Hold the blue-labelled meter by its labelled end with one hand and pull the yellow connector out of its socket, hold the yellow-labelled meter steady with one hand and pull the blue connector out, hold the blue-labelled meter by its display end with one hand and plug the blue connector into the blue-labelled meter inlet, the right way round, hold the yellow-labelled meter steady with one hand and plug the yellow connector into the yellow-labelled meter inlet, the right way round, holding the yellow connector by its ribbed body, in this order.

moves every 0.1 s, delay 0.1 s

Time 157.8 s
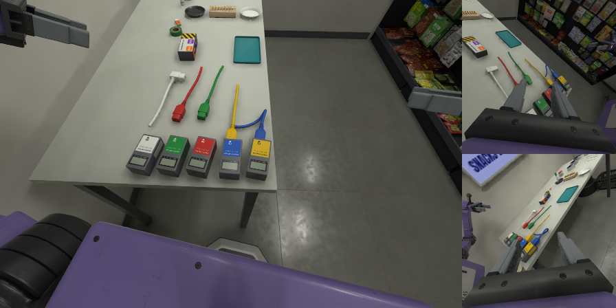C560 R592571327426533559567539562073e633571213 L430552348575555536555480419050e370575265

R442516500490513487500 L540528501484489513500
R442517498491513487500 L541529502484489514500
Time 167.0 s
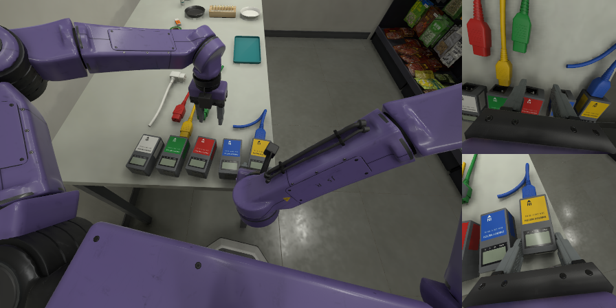C560 R519627312514574566598500480062e574530283 L487616349499600495598500483050e416542312

R501500500500500500460 L568500489517502496500
R500500500500500500490 L564500489516501496500
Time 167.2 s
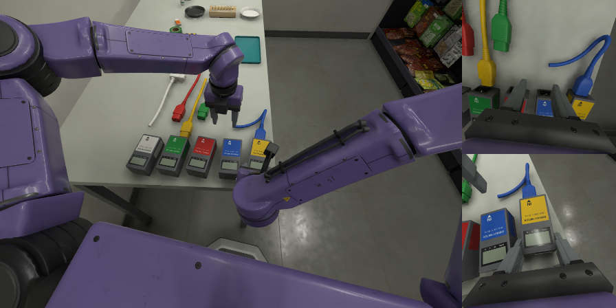C560 R519627312514574566598500480059e574530283 L498616347501600505598500482050e422541314

R500500500500500500490 L559500490514501496500
R500500500500500500490 L550500492512501497500
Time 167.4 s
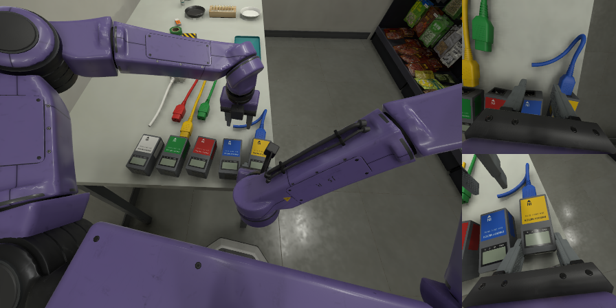C560 R519627312513574566598500480059e574530283 L508616346502599514598501481050e429540315

L539500494510501497500
L525500496
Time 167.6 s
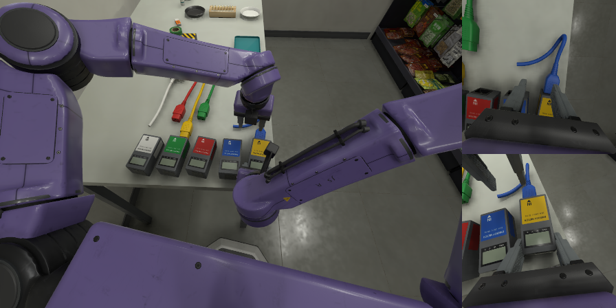C560 R519627312513574566598500480059e574530283 L517616344504598521598500480050e436540316

hold
hold
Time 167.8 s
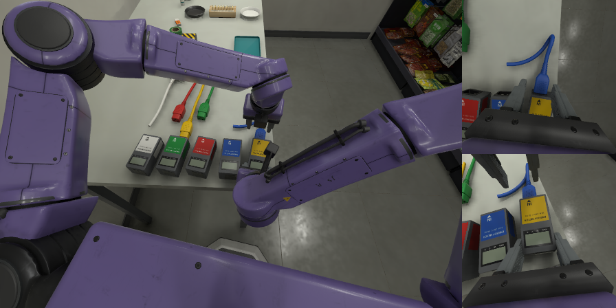C560 R519627312513574566598500480059e574530283 L522616343505597525598500480050e440539316

hold
hold
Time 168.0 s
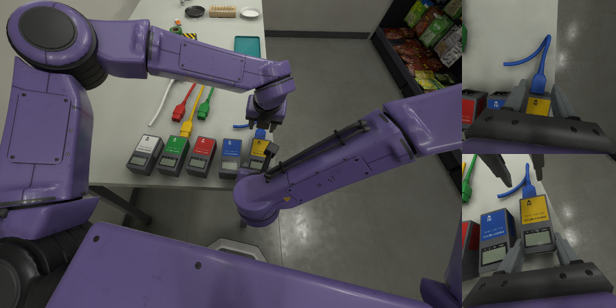C560 R519627312513574566598500480059e574530283 L523616343506596526598500480050e441539316

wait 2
L501510501
L501520501499501501500
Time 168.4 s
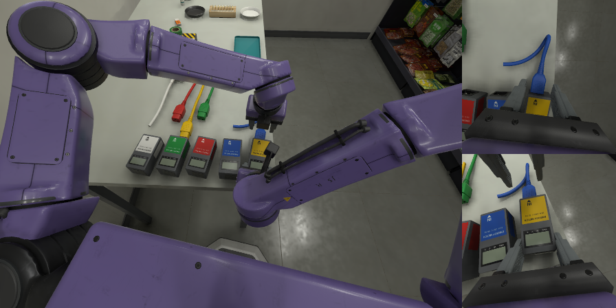C560 R519627312513574566598500480059e574530283 L523616343506596526598499480050e441539316

L502529501
L501532501
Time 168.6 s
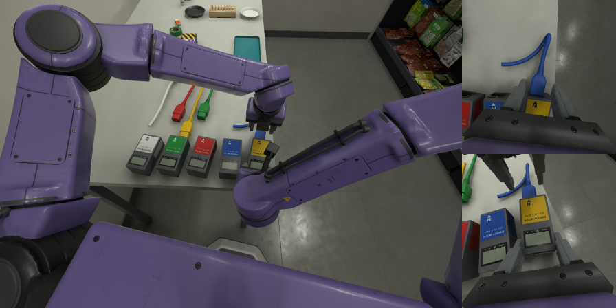C560 R519627312513574566598500480059e574530283 L524619343506596526598500480050e441540317

L501528501
L500521500
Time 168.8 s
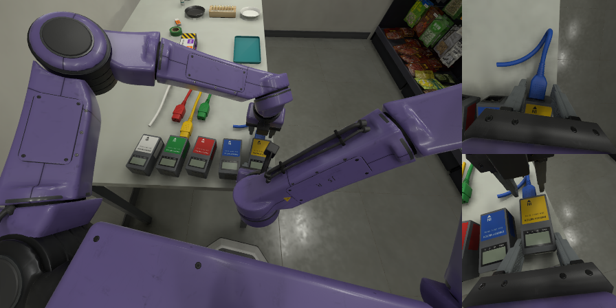C560 R519627312513574566598500480059e574530283 L524625343505597525598500479050e443543318

L500512500
hold
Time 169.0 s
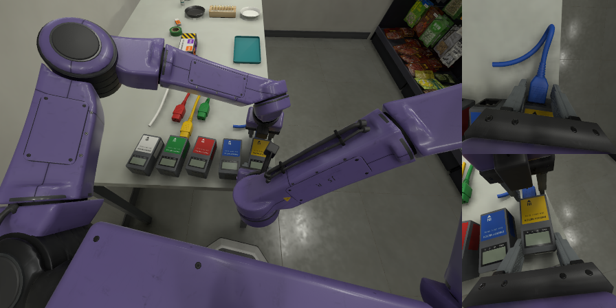C560 R519627312513574566598500480059e574530283 L524628344505597525598500479050e443545318

hold
L500500500500500500460
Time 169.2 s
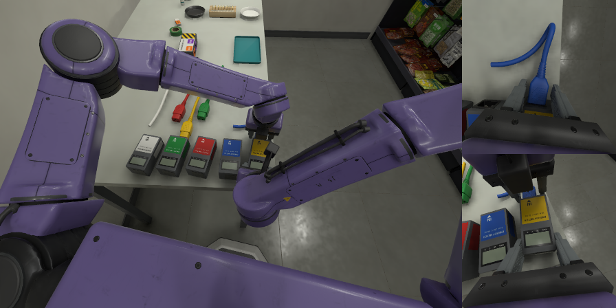C560 R519627312513574566598500480059e574530283 L524629344505597525598500479050e444546319

L500500500500500500460
L500500500500500500460
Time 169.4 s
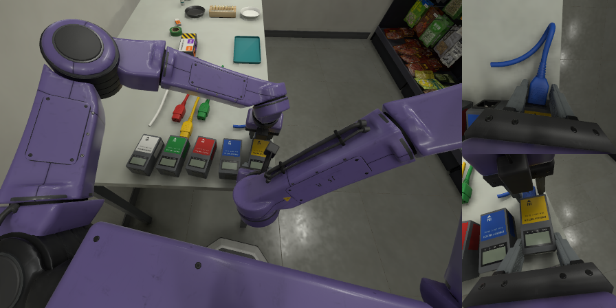C560 R519627312514574566598500480059e574530283 L524629344505597525598500479033e444546319

L500500499500500500490
L500500500500500500490
R499500498 L501499502501500499490
R499500497 L501499505502501499500
R499500495 L502499508503501499500
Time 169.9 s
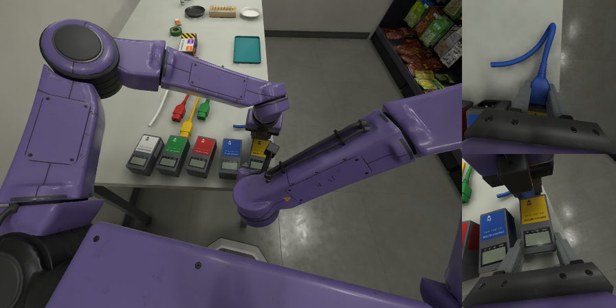C560 R519627312514574566598500480059e574530283 L524629344505597526598500479033e444546319

R499500494 L503498512504501499500
L503499515
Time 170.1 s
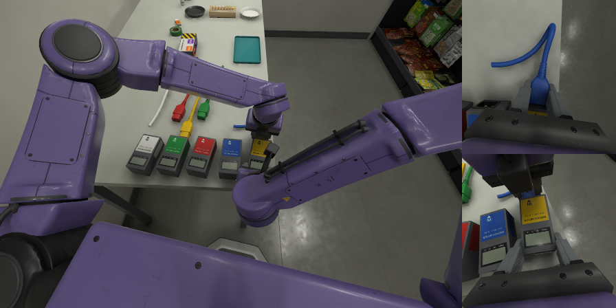C560 R519627312514574566598500479059e574530283 L524629344506596526598500478033e444546319

L503499519
R498500494 L504500522
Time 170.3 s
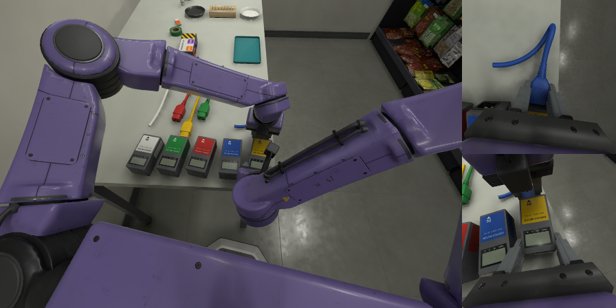C560 R520627313514574566598500479059e574530283 L525628344506596526597500478033e444546319

R498500495 L504500525502499499500
R499500497 L504501522500499500500
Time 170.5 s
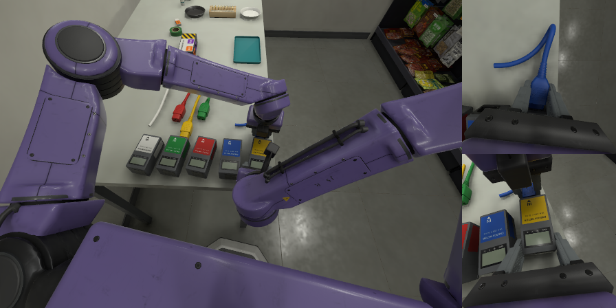C560 R519627312514574566598500479059e573530283 L525628348506596527598500478033e444546319

R501500502 L503502513497499500500
R501500503
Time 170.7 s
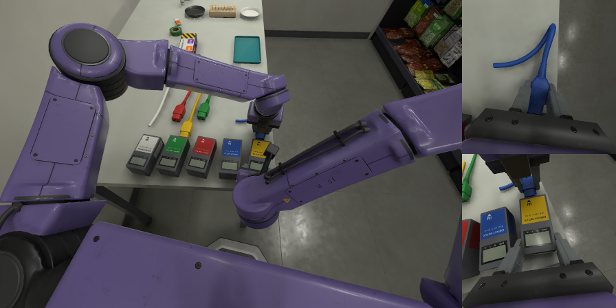C560 R519627311513575565598500480059e574530283 L526629351506596527598500479033e445547319

hold
hold
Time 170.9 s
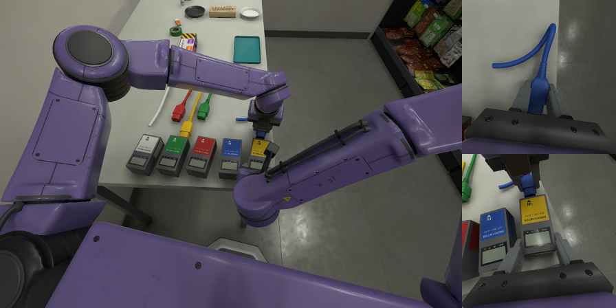C560 R519627312513575565598500480059e574530283 L526629352506596526598500479033e446548319

hold
R500500501501500500510 L498491500
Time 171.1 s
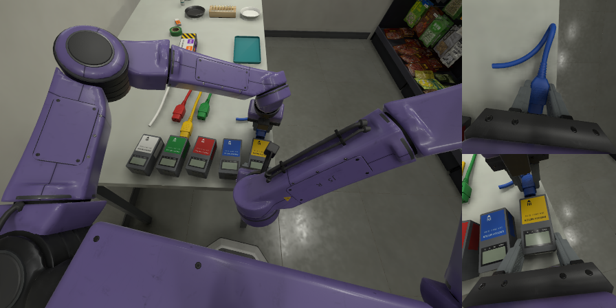C560 R519627312513575565598500480059e574530283 L526629352506596526598500479033e446548319

R500500500501500500503 L494482500
L485472501499498500500
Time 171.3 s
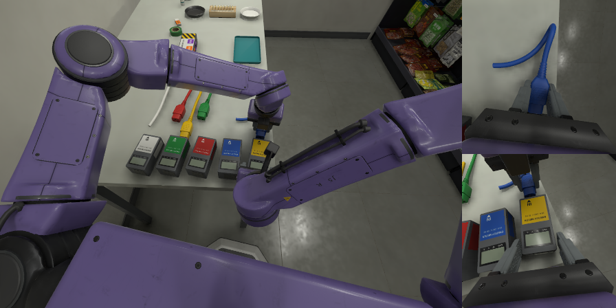C560 R519627312513574565598500480067e574530283 L526628352506597525598500479033e446548319

R500497499 L474468501500496500500
R499487498 L463474501499495501500
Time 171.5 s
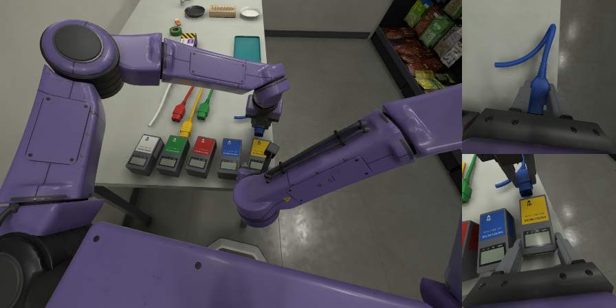C560 R519627312513574566598500480062e574530283 L523623352506597525598499480033e443546319

R497474497 L455485500499494501500
R487464496500498500500 L451500500499493501500
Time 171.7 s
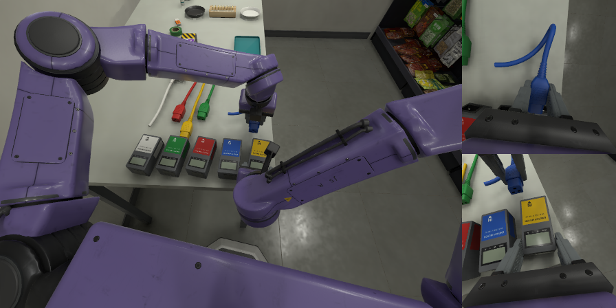C560 R519625312513574566598500480062e574529283 L517619353505597525598499483033e439543318

R474462495500496500506 L453512500499493500500
R459472495501494500500e478488496 L463521500
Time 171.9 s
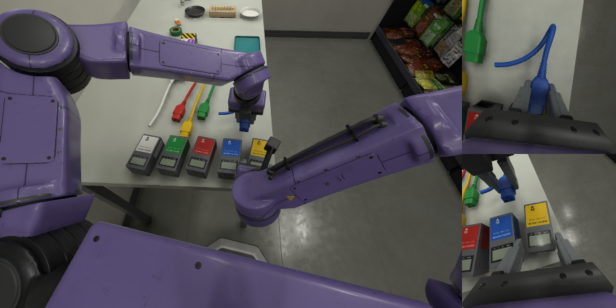C560 R517619311513574566598500481066e576527281 L509619353504597525599500486033e432542316

R451484496501493499500 L475526500500496500500
R453494497501493499500 L486526500
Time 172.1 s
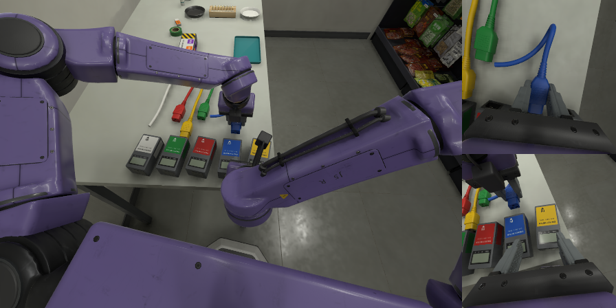C560 R511614310511574567599500484068e574525279 L503622353503597524599499489033e426543316

R461498498501494500500 L493521500
R476500498 L497513500
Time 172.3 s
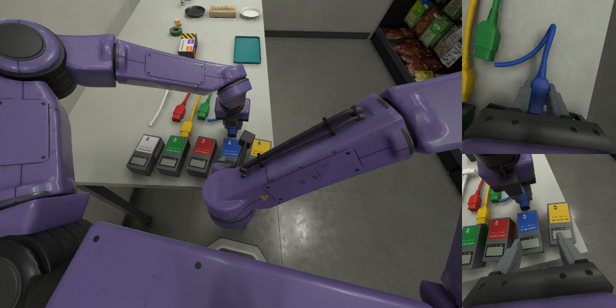C560 R503614310509573567599499488068e568524280 L502627353503597525600499491033e425544316

hold
R496500499
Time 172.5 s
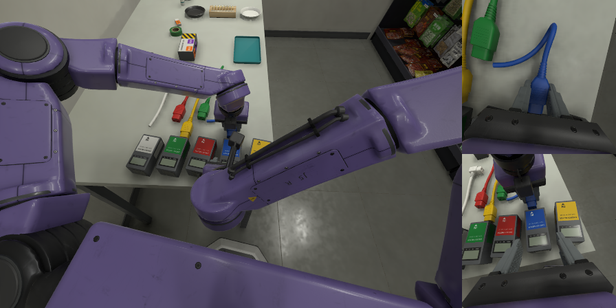C560 R499613310507573568599500490068e564525281 L501629353503597525600500491033e424546317

hold
hold
hold
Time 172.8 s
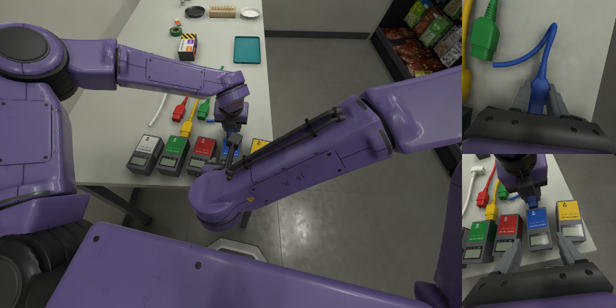C560 R498613310507573568600500490068e563525281 L501629353503597525600500491033e424546317

R499511503500501500500
R499521507500502500500
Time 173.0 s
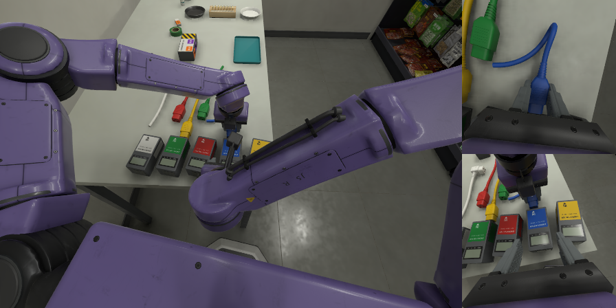C560 R498613310507573568600500490068e563525281 L501629353503597525600499491033e424546317

R499532508
R499535508
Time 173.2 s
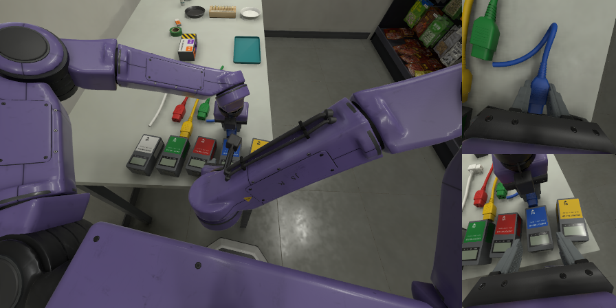C560 R498617311507573568599500489068e562527282 L501629353503597525600500491033e424546317

R500531505
R500523503
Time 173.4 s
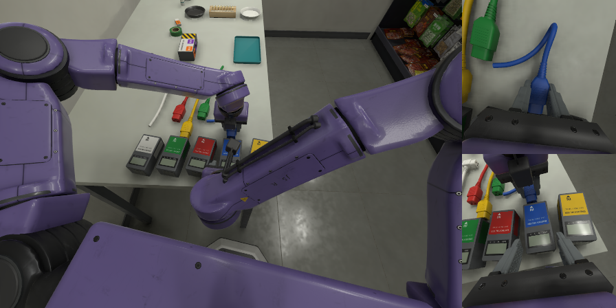C560 R498623312508573568599500488068e559530284 L501629353503597525600499491033e424546317

R500514501
hold
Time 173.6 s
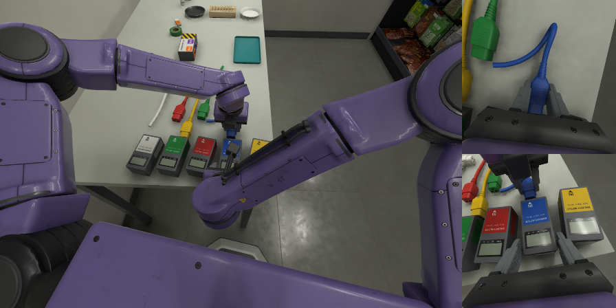C560 R498627313508573568599500488068e557532286 L501629353503597525600499491033e424546317

hold
R500500500500500500460
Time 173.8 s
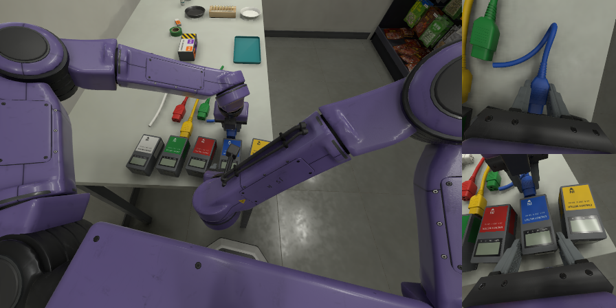C560 R498628313508573568599500489068e557533286 L501629353503597525600499491033e424546317

R500500500500500500460
R500500500500500500460
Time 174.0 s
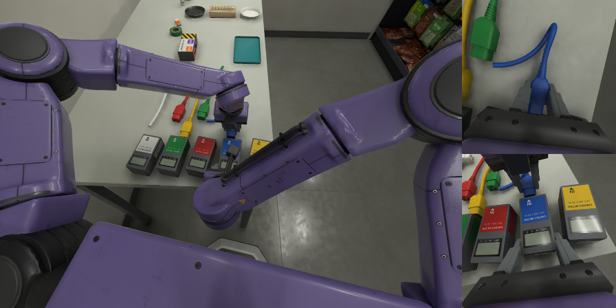C560 R498628313508573568599500489059e557533286 L501629353503597525600499491033e424546317

R500500500500500500490
R500500500500500500490
R500500500500500500490
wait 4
L500501496499502501500
L500501492499503501500
L499501488
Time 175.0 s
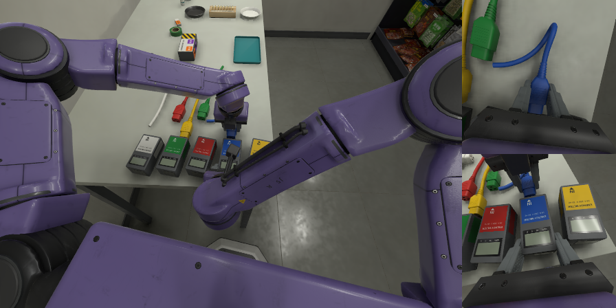C560 R498628313508573568599500489059e557533286 L501629353503597525600500491033e424546317

L499501487499502501500
R500500501 L498501486
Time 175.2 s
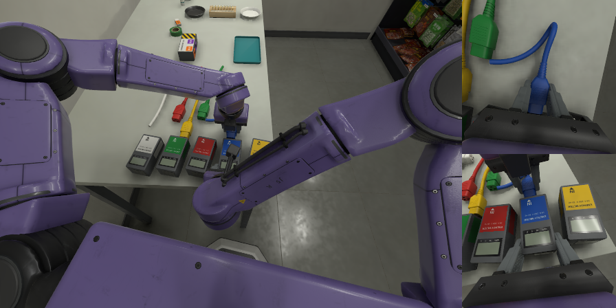C560 R498628312508573568599500489059e557533286 L501629351503597525599500489033e424545316

R501500502 L498501485498500501500
R501500504 L498501484497500500500
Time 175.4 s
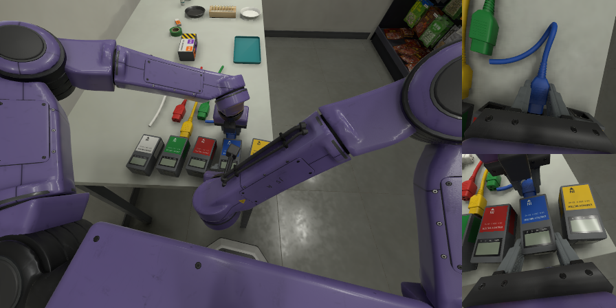C560 R498628313508573568599500489059e557533286 L501629349503597525599501488033e424545316

R501500506 L497502482496499500500
R501500509 L497502480494499501500
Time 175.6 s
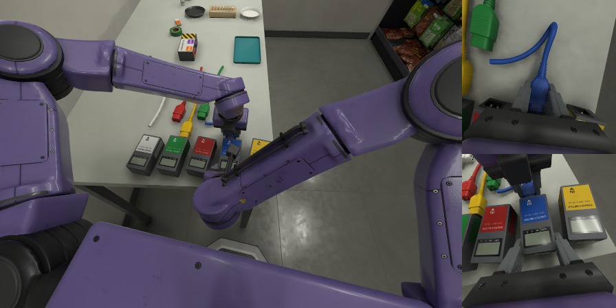C560 R498628313508573568599500489059e557533286 L500629347503597525599501488033e423545316

R502500512 L497503479493499501500
R502500513 L498503481
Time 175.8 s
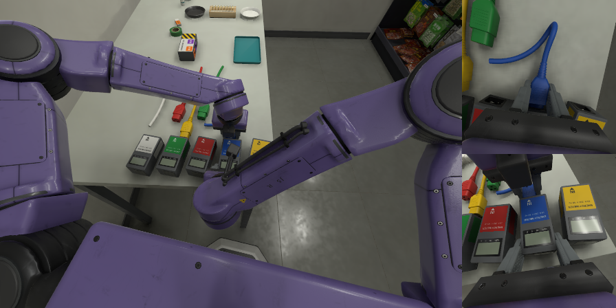C560 R498628313507573568599500489059e557533286 L500629345503597524599500489033e422545316

hold
R501501510e498499499 L499502489496500501500
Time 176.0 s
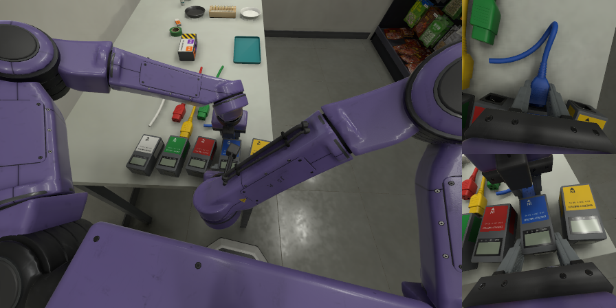C560 R498628312507574567599500489059e557533286 L500629344503597523599500489033e422545316

R501501505 L501501496499501501500
R500501501 L501500500501501500500
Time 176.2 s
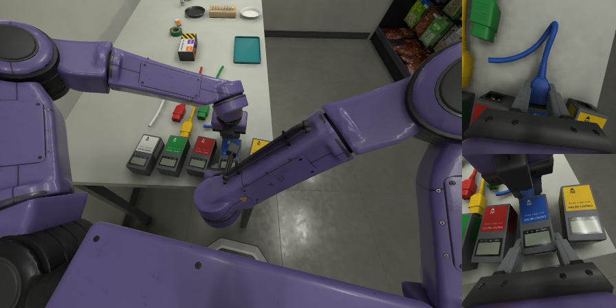C560 R498628313507574567599500489059e558533287 L500629344503597523599500489033e422545316

R500501498 L502500503502501500500
L501500502
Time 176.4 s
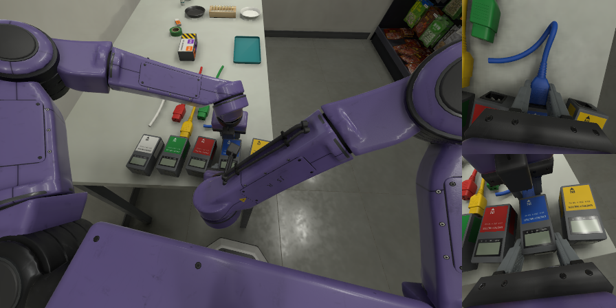C560 R498628313508574567599500489059e557532286 L500629344503597524599500488033e422544316

R500500499 L501501501500500500500
R500500500 L500501500
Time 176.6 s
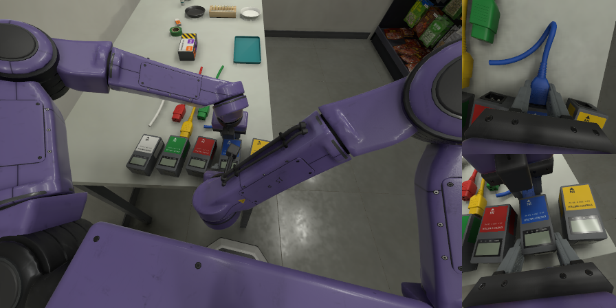C560 R498628313508573568599500488059e556533286 L500629344503597524599500488033e422544315

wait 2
R500500500500500500510 L500501500500500501517
hold
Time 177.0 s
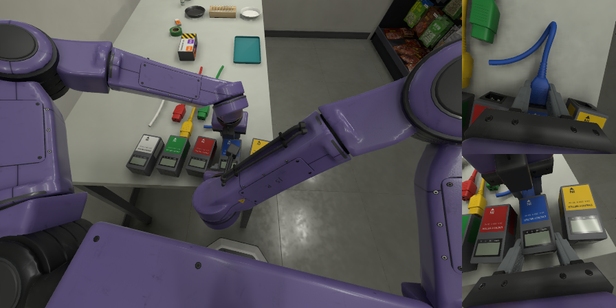C560 R498628313508573568599500488059e556533286 L500629344503597524599500488033e422544315

hold
L500499501500500500500
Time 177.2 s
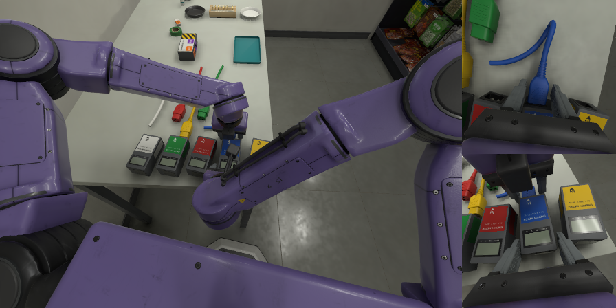C560 R498628313508573568599500488069e556533286 L500630344502597524599501488050e422544316

R500498499 L500497500
R500487498 L500487500
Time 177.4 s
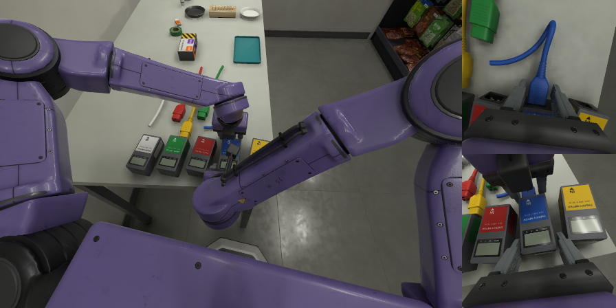C560 R498628313508573568599500488069e556533286 L500629344502597524599501488050e423544316

R502474497 L499474500
R511462496500502500500 L490464503
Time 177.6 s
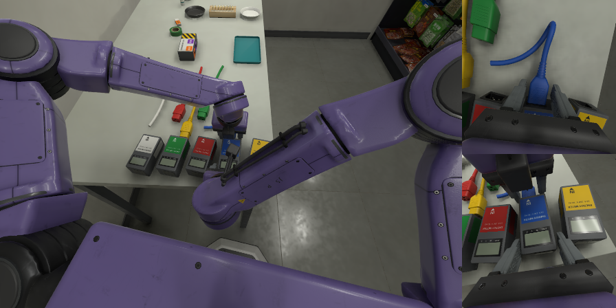C560 R498627312508573568599500488069e557532286 L500629344502597524599501488050e422544315

R522458494499504500494 L478461506500501500500
R536468494498506500500 L462471510
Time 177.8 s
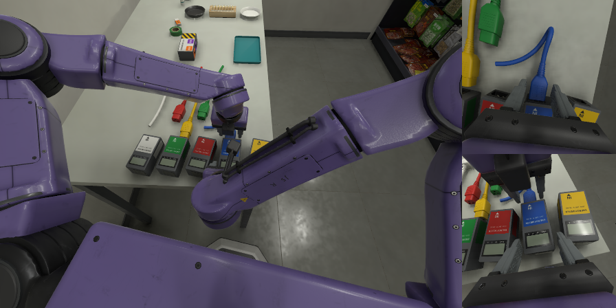C560 R499621312508573568599500488069e560529284 L499623344502597524599501488050e421541314

R546482494498508500500 L450484513500501500500
R546494496498508500500 L442495515500501500500
